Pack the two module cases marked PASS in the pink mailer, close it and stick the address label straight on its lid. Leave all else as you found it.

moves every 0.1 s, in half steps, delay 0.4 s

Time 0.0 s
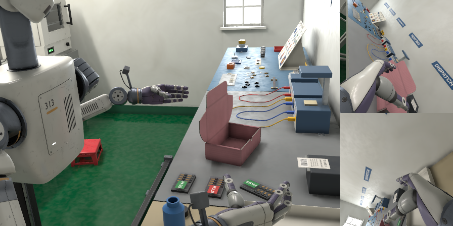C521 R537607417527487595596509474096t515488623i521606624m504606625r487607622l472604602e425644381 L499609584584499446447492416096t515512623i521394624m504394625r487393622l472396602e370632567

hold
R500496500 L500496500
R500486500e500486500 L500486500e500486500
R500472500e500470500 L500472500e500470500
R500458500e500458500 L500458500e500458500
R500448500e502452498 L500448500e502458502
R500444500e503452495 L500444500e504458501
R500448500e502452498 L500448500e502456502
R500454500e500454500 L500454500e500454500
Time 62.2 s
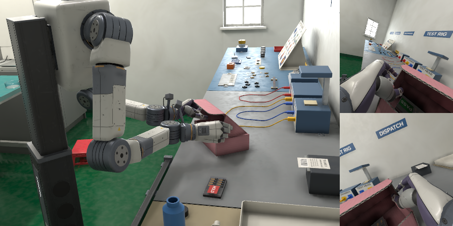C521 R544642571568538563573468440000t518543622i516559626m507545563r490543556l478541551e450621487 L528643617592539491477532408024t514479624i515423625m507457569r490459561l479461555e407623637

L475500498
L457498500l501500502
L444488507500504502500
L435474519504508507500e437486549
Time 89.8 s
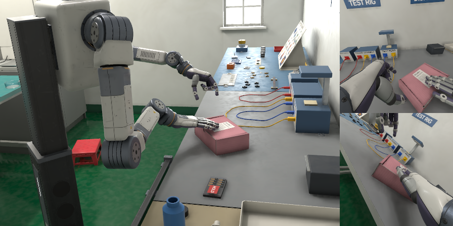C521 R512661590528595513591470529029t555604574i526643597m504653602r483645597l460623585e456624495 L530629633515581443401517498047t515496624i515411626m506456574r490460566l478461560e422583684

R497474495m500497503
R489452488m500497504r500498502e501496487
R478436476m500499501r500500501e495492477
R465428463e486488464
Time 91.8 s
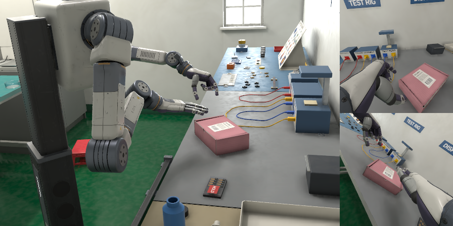C521 R502637574528595513591470529029t555604574i526643597m504654602r483646597l460623585e450618480 L531629633515581443401517498047t515496624i515411626m506456574r490460566l478461560e422583684

hold
hold
hold
hold
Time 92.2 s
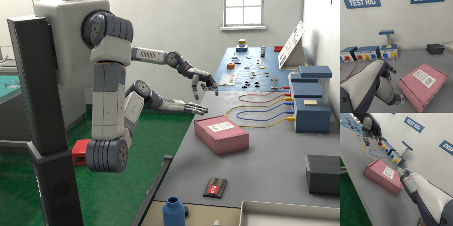C521 R502637574528595512591470529029t555604574i526643597m504654602r483646597l460623585e450618480 L531629633515581443401517498047t515496624i515411626m506456574r490460566l478461560e422583684

done
